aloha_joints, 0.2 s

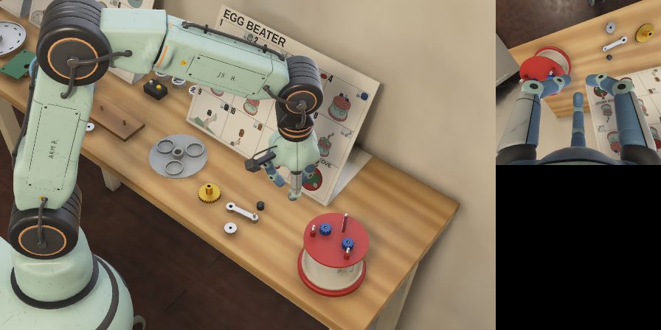R joints 44 6 103 7 64 -90, 310 -293 201, 0 0 -100, 73 69 0, 28, tips 0 -22 147, 19 11 146, -19 11 146. Torso joints 249. Base. Camera -343 -723 1170, 50 41 -76, 63 -78 0
[0.776, 0.112, 1.790, 0.123, 1.125, -1.578, 0.19, 0.000, -0.022, 0.147, 0.019, 0.011, 0.146, -0.019, 0.011, 0.146, 0.249, 0.000, 0.000, 0.000]

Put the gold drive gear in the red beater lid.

[0.780, 0.114, 1.789, 0.125, 1.126, -1.583, 0.20, 0.000, -0.022, 0.147, 0.019, 0.011, 0.146, -0.019, 0.011, 0.146, 0.249, 0.008, 0.023, 0.002]
